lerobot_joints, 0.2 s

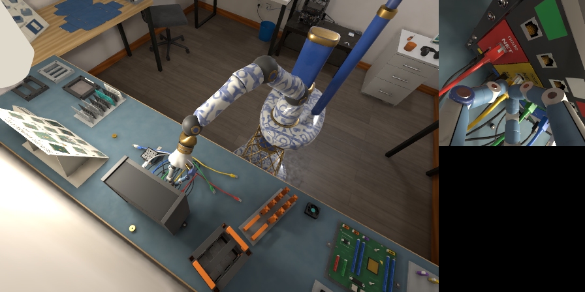R joints 38 44 10 73 20 31 20, 695 -305 183, 61 -4 -79, 31 -91 28, 5, tips 0 -14 146, 3 1 141, -12 8 147. Torso joints 514. Base. Camera 903 -55 953, -49 -18 -85, -44 89 7
{"j1.pos": 37.7, "j2.pos": 43.9, "j3.pos": 10.3, "j4.pos": 72.6, "j5.pos": 19.7, "j6.pos": 31.4, "j7.pos": 19.9, "grip.pos": 3, "thumb_x.pos": 0.0, "thumb_y.pos": -13.9, "thumb_z.pos": 146.2, "index_x.pos": 3.2, "index_y.pos": 1.5, "index_z.pos": 141.3, "middle_x.pos": -11.8, "middle_y.pos": 7.6, "middle_z.pos": 146.7, "t1.pos": 514.4, "forward.pos": 0.0, "left.pos": 0.0, "turn_left.pos": 0.0}

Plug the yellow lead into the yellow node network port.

{"j1.pos": 37.7, "j2.pos": 44.0, "j3.pos": 10.3, "j4.pos": 72.6, "j5.pos": 19.7, "j6.pos": 31.4, "j7.pos": 20.0, "grip.pos": 0, "thumb_x.pos": 0.0, "thumb_y.pos": -5.9, "thumb_z.pos": 142.2, "index_x.pos": 1.2, "index_y.pos": 1.5, "index_z.pos": 140.3, "middle_x.pos": -3.8, "middle_y.pos": -2.4, "middle_z.pos": 140.7, "t1.pos": 514.4, "forward.pos": -0.1, "left.pos": -0.2, "turn_left.pos": 0.0}
